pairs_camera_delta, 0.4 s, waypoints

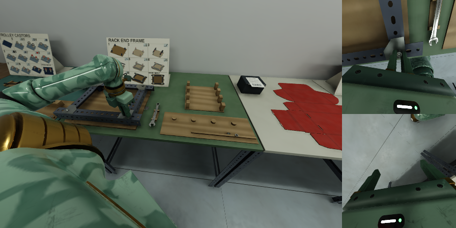R 487 329 15, 1 70 71, -74 -48 47, 110. L -205 -2 521, 0 69 72, 87 35 -34, 12. Base. Head 42 46. Camera 448, 0 -70 -72

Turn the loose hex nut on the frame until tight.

R: position x=+0 y=+0 z=+0 | L: position x=+0 y=-1 z=+1 rotation rx=+0.2 ry=+28.5 rz=+29.6 grip=-3 | base forward=+0 left=+0 turn_left=+0.0 | head pan=-0.2 tilt=+0.0
